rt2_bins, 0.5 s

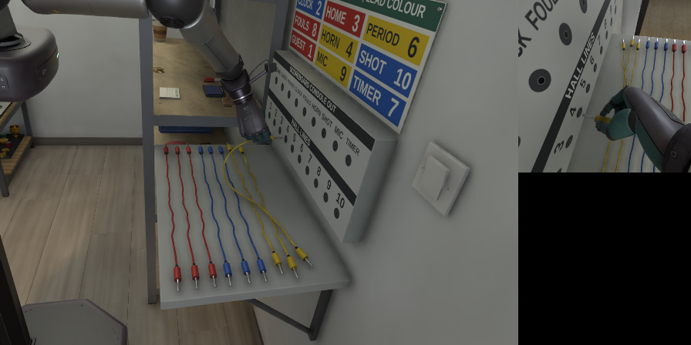R 679 115 152, 57 36 -74, -1 -90 -44, 2, tips 16 34 124, 16 58 125, 6 45 63, -10 43 55, -22 42 51. Base. Camera 350 -807 607, 28 81 -51, 96 -25 13

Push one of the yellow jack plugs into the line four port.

0 139 127 128 128 135 120 254 128 128 128 128 128 128 128 128 128 128 128 128 128 128 128 128 128 128
